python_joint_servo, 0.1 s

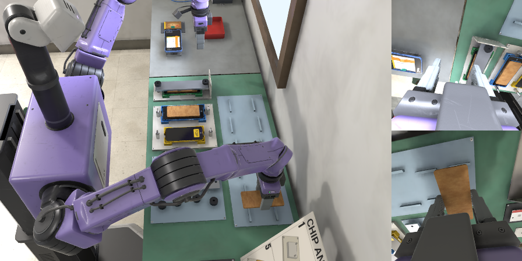R joints 124 0 27 75 -9 -65 52, 581 -86 905, 0 0 -100, -3 -100 0, 55. L joints 152 31 -28 78 9 -74 -16, 464 586 1001, 0 0 -100, -3 -100 0, 63. Torso joints 725. Base. Camera 320 -641 1879, 7 65 -76, 99 -11 0
right.servo_j([2.171, -0.005, 0.478, 1.305, -0.161, -1.142, 0.910])
right.gripper.move(0.055)
left.servo_j([2.646, 0.541, -0.487, 1.361, 0.154, -1.283, -0.273])
left.gripper.move(0.063)
torso.move(0.725)
base.move(0.000, 0.000, 0.000)

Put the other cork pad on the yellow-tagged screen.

right.servo_j([2.175, -0.011, 0.478, 1.310, -0.161, -1.139, 0.916])
right.gripper.move(0.050)
left.servo_j([2.657, 0.548, -0.497, 1.368, 0.150, -1.278, -0.282])
base.move(-0.018, -0.001, 0.077)
